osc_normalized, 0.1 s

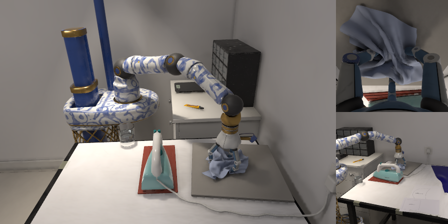R 507 -457 27, 0 0 -100, -59 -80 1, 71, tips 0 -40 147, 35 20 147, -43 25 146. Camera 286 -1172 618, 0 90 -45, 100 -1 -4

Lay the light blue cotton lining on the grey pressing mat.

[0.003, -0.001, 0.000, 0.000, 0.000, 0.000, -0.22, 0.000, -0.034, 0.002, 0.018, 0.009, 0.002, -0.010, 0.010, 0.001]
